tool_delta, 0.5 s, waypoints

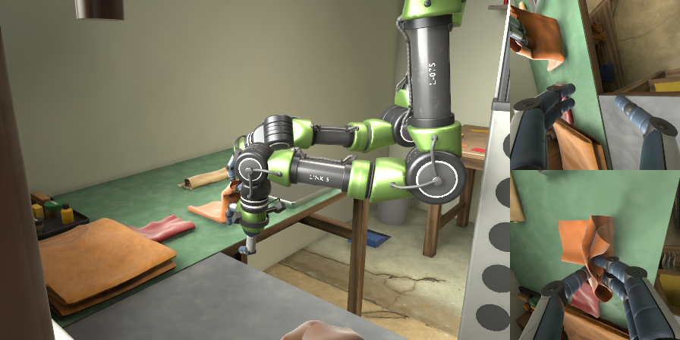R -59 425 1199, -30 92 27, 69 40 -60, 0, tips 0 -6 146, 12 6 147, -12 6 147. L -45 471 977, -28 71 65, 29 71 -65, 57, tips 0 38 145, 12 -36 147, -12 -37 146. Base. Camera 534, 0 30 95, 100 1 0

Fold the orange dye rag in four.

R500490506494500500500t500516492i500487494m500488494 L500500500500500500501t500500500i500500500m500500500 B500500500
